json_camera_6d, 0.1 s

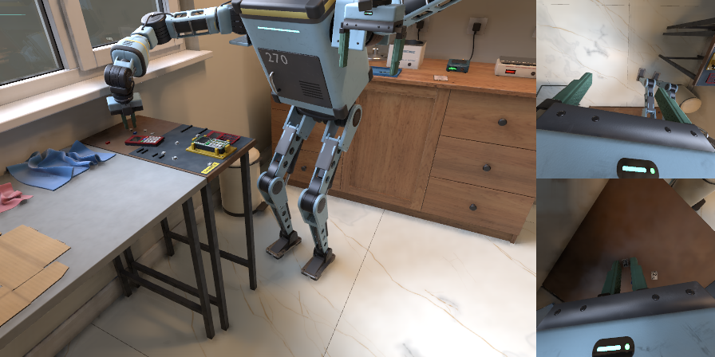R -520 -204 1325, -11 66 75, 91 -24 34, 17. L 219 -250 773, 3 85 52, -76 -32 57, 110. Base. Camera 1288, -3 -85 -52
{"right": {"position": [-0.520, -0.204, 1.325], "rotation": [-0.406, -0.715, 0.569, 0.907, -0.241, 0.344], "gripper": 0.017}, "left": {"position": [0.219, -0.250, 0.773], "rotation": [-0.649, 0.411, -0.640, -0.760, -0.320, 0.566], "gripper": 0.110}, "base": [0.000, 0.000, 0.000]}

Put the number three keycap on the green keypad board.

{"right": {"position": [-0.522, -0.199, 1.330], "rotation": [-0.406, -0.715, 0.569, 0.907, -0.241, 0.344], "gripper": 0.017}, "left": {"position": [0.219, -0.251, 0.773], "rotation": [-0.649, 0.411, -0.640, -0.760, -0.320, 0.566], "gripper": 0.110}, "base": [0.000, 0.000, 0.000]}
